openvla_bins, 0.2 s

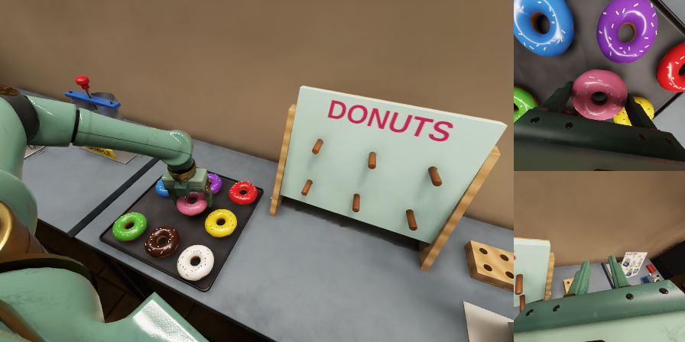R 444 -69 262, 83 -4 55, 54 -14 -83, 34. L -190 90 720, 1 70 71, 100 5 -6, 89. Base. Head 35 44. Camera 615, 0 -72 -69

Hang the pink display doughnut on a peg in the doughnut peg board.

128 128 128 128 128 128 79 147 115 110 150 135 137 193 128 128 128 128 128
